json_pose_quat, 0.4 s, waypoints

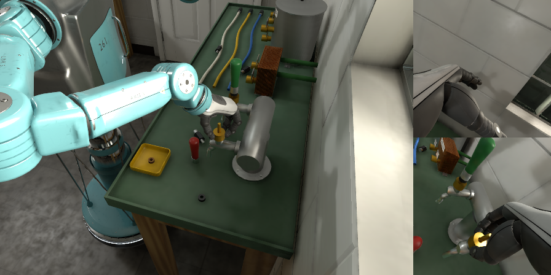R 456 -264 197, -1 0 -100, 90 44 -1, 21, tips 14 28 124, 24 64 125, 6 65 125. L 486 -4 551, 36 -86 -35, -92 -38 -1, 96, tips 15 12 123, 21 -106 124, 4 -106 125. Base. Camera 453 -746 704, -4 68 -74, 100 4 -2
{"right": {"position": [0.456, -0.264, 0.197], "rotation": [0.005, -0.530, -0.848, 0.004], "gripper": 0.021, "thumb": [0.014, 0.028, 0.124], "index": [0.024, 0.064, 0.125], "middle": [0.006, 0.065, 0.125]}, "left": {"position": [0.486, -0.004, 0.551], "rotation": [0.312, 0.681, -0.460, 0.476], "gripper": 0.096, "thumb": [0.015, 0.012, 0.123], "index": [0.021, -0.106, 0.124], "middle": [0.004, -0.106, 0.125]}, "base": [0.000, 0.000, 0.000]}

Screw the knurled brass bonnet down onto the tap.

{"right": {"position": [0.458, -0.264, 0.197], "rotation": [0.003, -0.819, -0.573, 0.003], "gripper": 0.006, "thumb": [0.016, 0.043, 0.120], "index": [0.023, 0.057, 0.123], "middle": [0.006, 0.057, 0.122]}, "left": {"position": [0.486, -0.003, 0.551]}}
